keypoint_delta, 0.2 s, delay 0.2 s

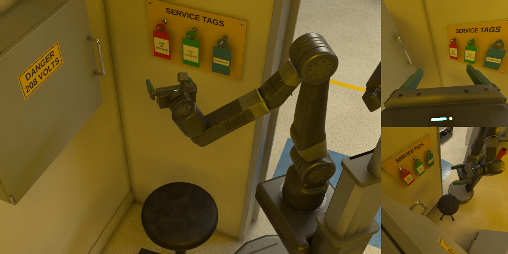R -67 898 1095, -30 18 94, 95 4 29, 110. Camera 2167, 0 71 71, 100 -1 0

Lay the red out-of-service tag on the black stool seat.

R445548574554473546566461482
